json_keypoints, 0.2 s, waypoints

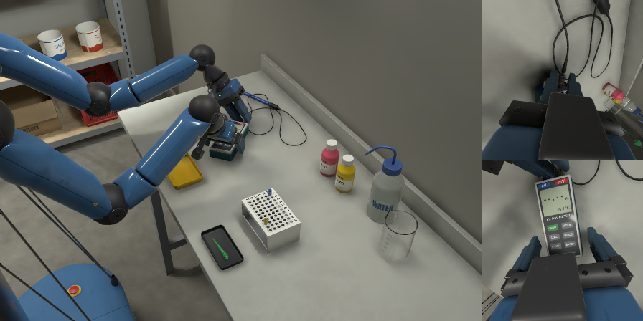R 618 -53 31, 36 34 -87, 68 -74 -1, 94. L 722 31 29, 36 -40 -84, 57 -62 54, 22. Camera 188 -1046 912, 33 68 -66, 89 -46 -3
{"right": {"points": [575.0, -94.1, 135.4, 580.0, -11.1, 31.8, 656.9, -95.0, 30.9]}, "left": {"points": [678.0, 79.2, 129.7, 733.5, 18.0, 40.1, 709.6, 44.3, 17.3]}}

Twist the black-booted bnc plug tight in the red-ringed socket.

{"right": {"points": [571.0, -97.3, 159.1, 575.9, -14.3, 55.5, 652.9, -98.1, 54.6]}, "left": {"points": [670.4, 88.1, 151.0, 725.9, 26.9, 61.4, 702.0, 53.1, 38.6]}}
